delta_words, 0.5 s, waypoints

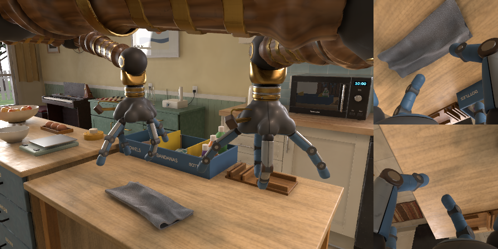R 172 260 588, 0 100 0, 13 0 99, 40, tips 0 -30 179, 138 0 162, 0 29 179, -139 0 161. L -157 281 815, 0 100 -1, -82 0 58, 69, tips 0 45 179, 139 0 161, 0 -44 179, -139 0 161. Base. Camera 437, 0 23 97, 100 0 0

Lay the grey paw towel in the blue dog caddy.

R right 0 open 1t500500500i501500500m500500500r500500500 L right 31 down 93 near 34 cw 9 open 1t500500500i500500500m500500500r500500500 B500500500
